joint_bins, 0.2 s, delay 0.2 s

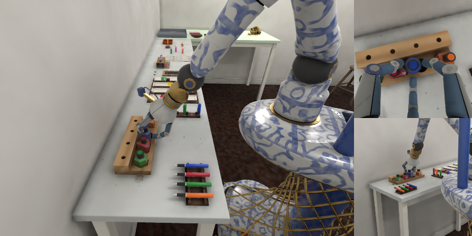R joints -63 36 -29 121 25 -3 128, 503 268 66, 55 10 -83, -25 -93 -28, 46, tips 0 -31 146, 27 15 147, -27 16 146. Torso joints 524. Base. Camera 193 695 471, 35 -75 -56, -90 -43 2

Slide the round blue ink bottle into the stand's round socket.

128 128 128 128 128 128 128 52 128 130 128 126 127 127 128 128 128 128 128 128 128
